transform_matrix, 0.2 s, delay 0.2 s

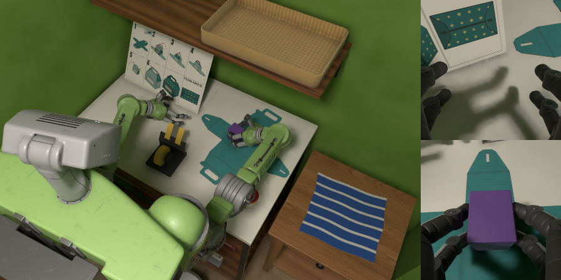R 681 -105 44, 23 72 -66, 95 -31 0, 39, tips 18 -27 147, 18 28 146, -18 29 146, -18 -27 146. L 667 174 58, 66 -38 -64, -50 -87 0, 100, tips 18 58 146, 18 -58 147, -18 -58 147, -18 58 147. Base. Camera -136 -387 1232, 51 25 -82, 44 -90 -1
right matrix: 0.201 0.951 0.234 0.681 0.626 -0.309 0.716 -0.105 0.753 0.002 -0.658 0.044; gripper: 0.039; thumb: 0.018 -0.027 0.147; index: 0.018 0.028 0.146; middle: -0.018 0.029 0.146; ring: -0.018 -0.027 0.146
left matrix: 0.558 -0.497 0.664 0.667 -0.320 -0.868 -0.380 0.174 0.765 -0.001 -0.644 0.058; gripper: 0.100; thumb: 0.018 0.058 0.146; index: 0.018 -0.058 0.147; middle: -0.018 -0.058 0.147; ring: -0.018 0.058 0.147
base: 0.000 0.000 0.000

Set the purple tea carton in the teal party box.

right matrix: 0.203 0.951 0.234 0.680 0.627 -0.309 0.715 -0.104 0.752 0.002 -0.659 0.043; gripper: 0.049; thumb: 0.018 -0.033 0.147; index: 0.018 0.034 0.147; middle: -0.018 0.034 0.146; ring: -0.018 -0.033 0.146
left matrix: 0.559 -0.497 0.664 0.667 -0.320 -0.868 -0.380 0.174 0.765 0.000 -0.644 0.058; thumb: 0.018 0.058 0.147
